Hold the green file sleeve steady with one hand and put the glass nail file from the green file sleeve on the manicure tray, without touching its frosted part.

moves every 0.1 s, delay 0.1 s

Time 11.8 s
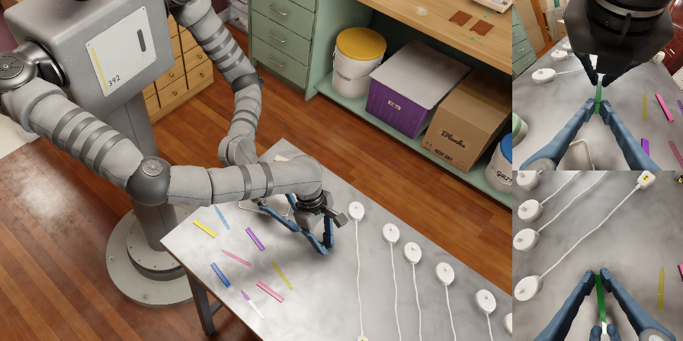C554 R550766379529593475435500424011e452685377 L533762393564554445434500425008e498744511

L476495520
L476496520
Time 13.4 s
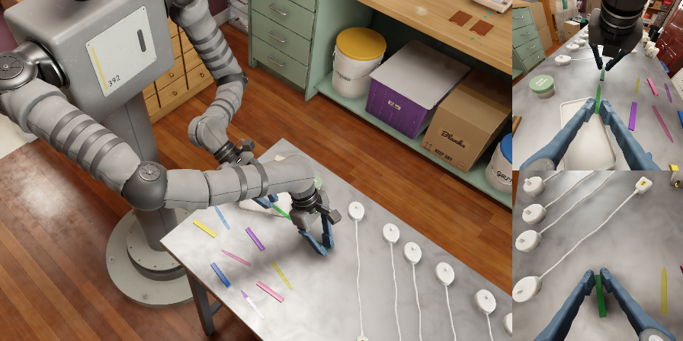C554 R550767379536588470435500424011e450686375 L515759411567553449440500420008e486751521

R500504500 L471507531498486497500
R500503500499500499511 L477511524499489497500
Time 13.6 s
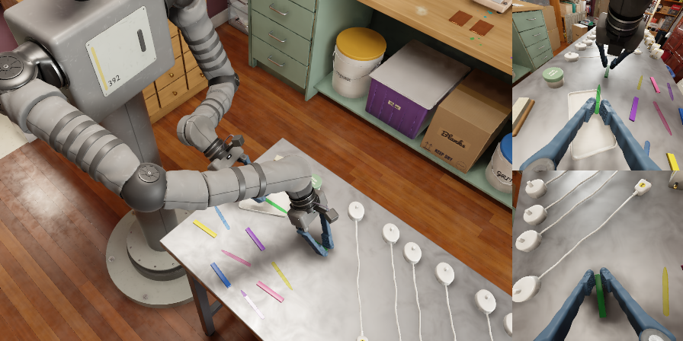C554 R550767379537587468435500424011e450686374 L510759416572552453446500416008e479753523

L486515515
L493517508
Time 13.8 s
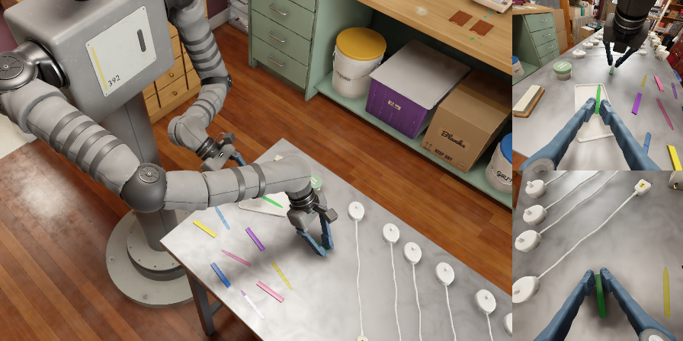C554 R550768379538587468435500424011e450687374 L507761420575550457451500413008e473755525

L497514504
R500499500 L499510501
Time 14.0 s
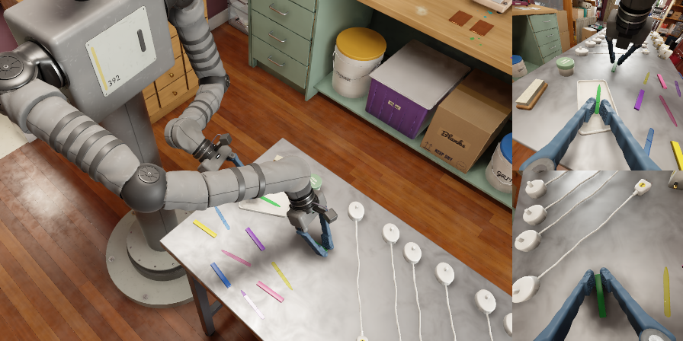C554 R550768379538587468435500424013e450687374 L506763421576550459452500412008e471755526

R500492499503500503500
R500484499505500506500
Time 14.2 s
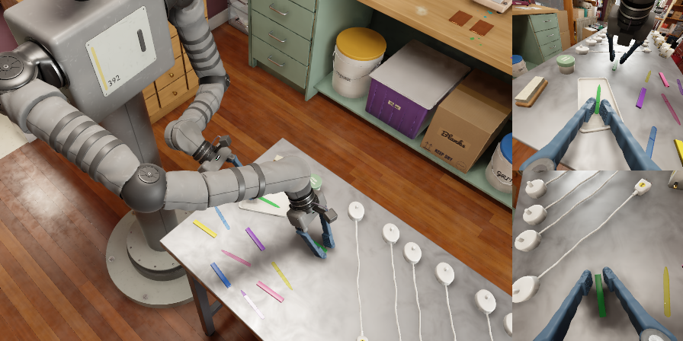C554 R550768379538587468435500424022e450687374 L505765421576550459452500412008e471755527

R497477498503500503500
R492475496498499497500
